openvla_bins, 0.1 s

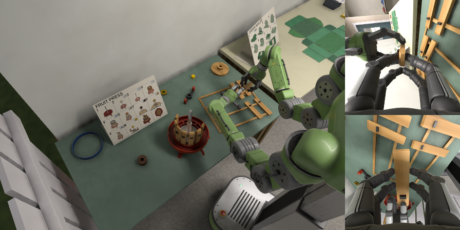R 455 -173 1411, -28 60 75, 70 66 -27, 30, tips 19 -23 147, 18 23 147, -18 23 146, -18 -23 147. L 391 -148 1374, 65 -45 61, -28 60 74, 6, tips 19 10 146, 18 -12 146, -18 -4 145, -18 6 145. Base. Camera 1220, 0 -56 -83

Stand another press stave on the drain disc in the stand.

130 125 125 128 128 128 71 128 128 128 128 130 128 128 130 128 128 126 128 124 133 128 128 126 129 0 128 128 128 128 128 128 128 128 128 128 128 128 128 128 128
